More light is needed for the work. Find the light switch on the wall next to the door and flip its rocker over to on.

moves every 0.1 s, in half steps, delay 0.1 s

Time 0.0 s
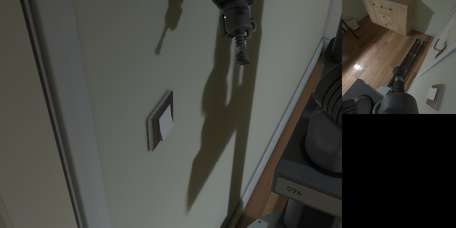C546 R526639414509558419403486479040e608619466

hold
R493508496501504504500
R482524485503510510500
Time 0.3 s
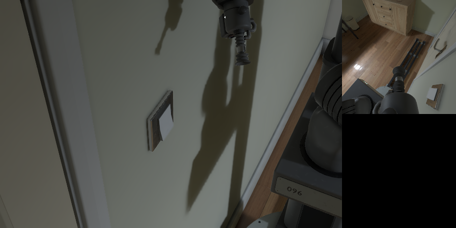C546 R525640413507558419403484480040e608619466

R472538478506518515500
R462548474507522522500
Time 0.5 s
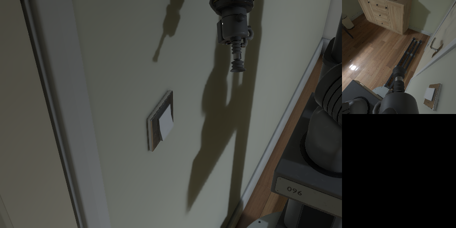C546 R523643411502559420403481484040e608619466

R460552474511524525500
R462552476513526524500
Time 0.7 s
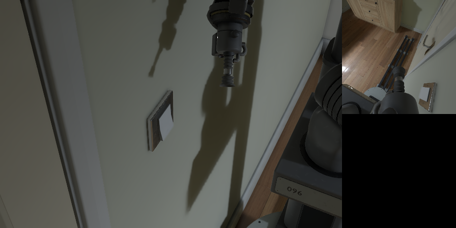C546 R519648409489562422404473492040e609619466

R463552479514526522500
R466550482516524522500
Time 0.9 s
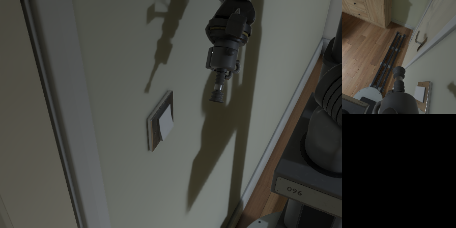C546 R514655405474564428407463501040e611619465

R469550485518524521500
R472548488518524521500
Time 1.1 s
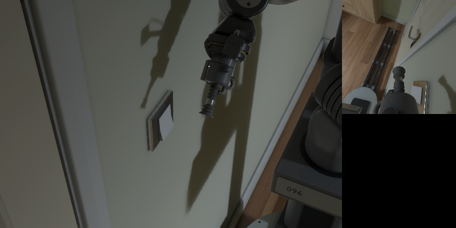C546 R511660404465566434410457505040e611619464

R473546493519524519500
R475544498521524518500
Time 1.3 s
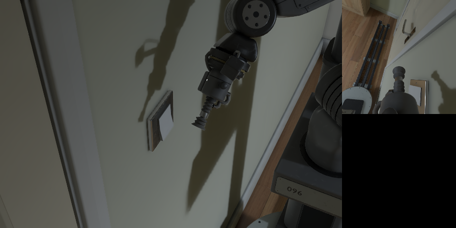C546 R508665403454567442414450510040e611619463

R480542502521524518500
R484540505522524516500
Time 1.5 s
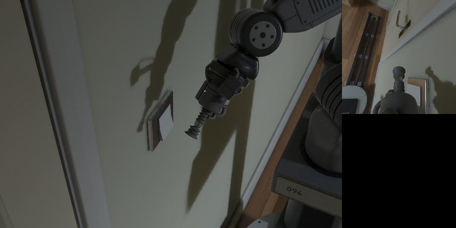C546 R505670403445568452418444513040e611619461

R486538510525524515500
R489534513525524515500
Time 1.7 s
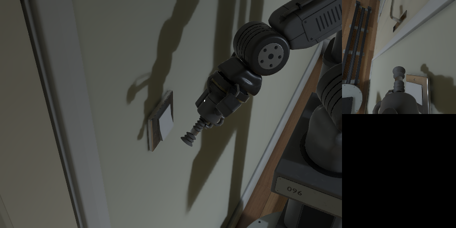C546 R503675404435569466424436515040e613619454

R494532517523522512500
R497530522524522510500
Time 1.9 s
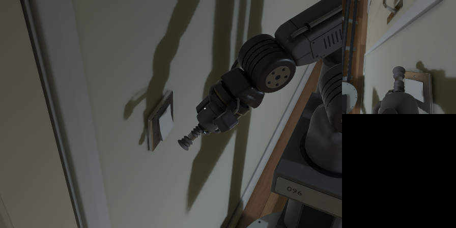C546 R502679406430568478429431516040e615620447

R500528525526524509500
R503526528527524507500
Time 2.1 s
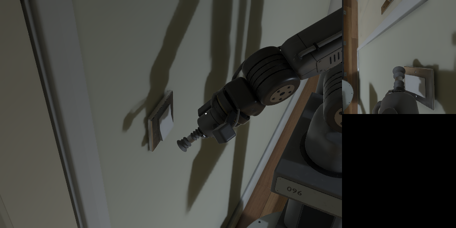C546 R502682409426566491433427515040e618622439

R504524531526524505500
R504520531523522501500
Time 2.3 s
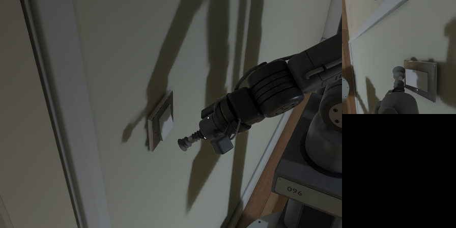C546 R502684411424565502435425514040e619624434

R496520530515514501500
R480520533506506500500
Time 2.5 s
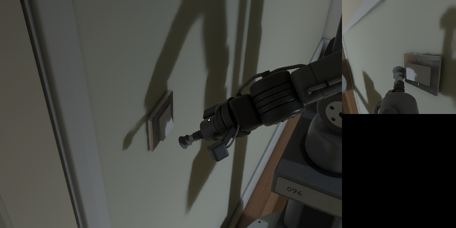C546 R503686414425564512437424512040e621627426

R473518531
R473514523
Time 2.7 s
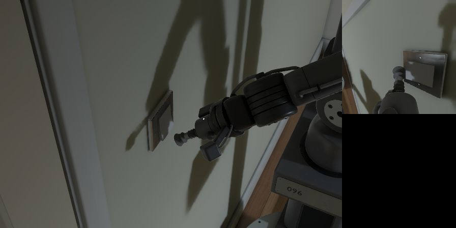C546 R500688418425564515437423512040e619627424

R476510515
R477506511
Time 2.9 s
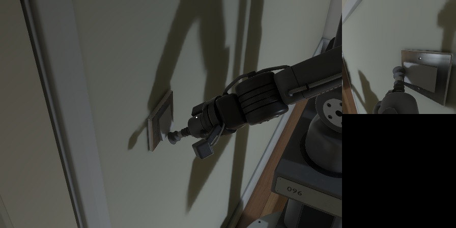C546 R497690420425564514437423512040e616626423

R480504510
R482506509
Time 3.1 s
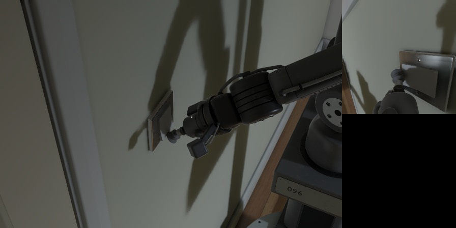C546 R495690421425564514437423512040e613625423

R488504504
hold
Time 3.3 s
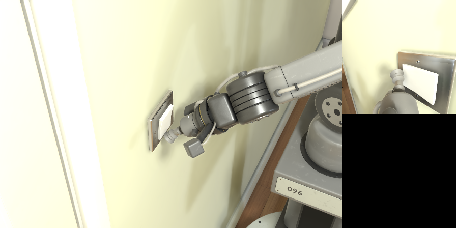C546 R494691422425564514437423512040e612625423

hold
R510496497
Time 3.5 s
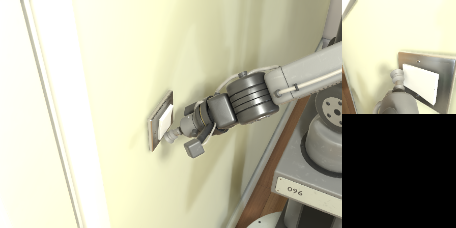C546 R494691422425564514437423512040e612625422

R529488489
R553476480
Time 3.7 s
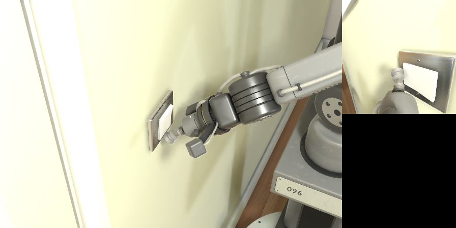C546 R497690421425564514437423512040e615626423

R568464475
R575460473
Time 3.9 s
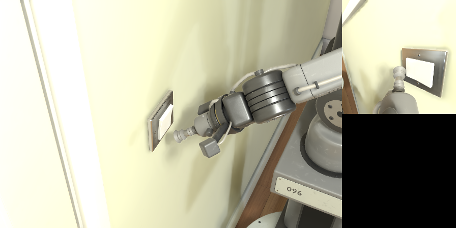C546 R503687419425564514437423512040e619627424

R573460472
R561466476
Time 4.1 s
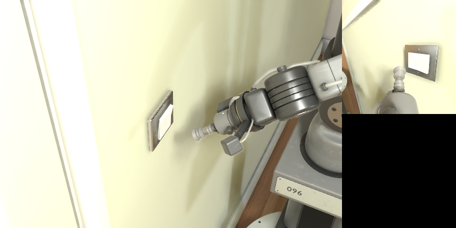C546 R513681415425564514437423512040e633632429

R544476483
R522488491
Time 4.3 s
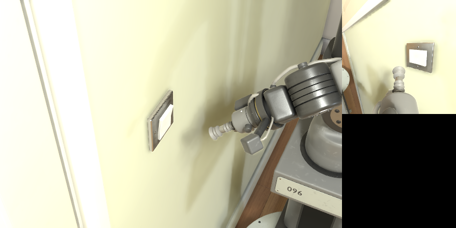C546 R517679413425564514437423512040e636633430

hold
hold
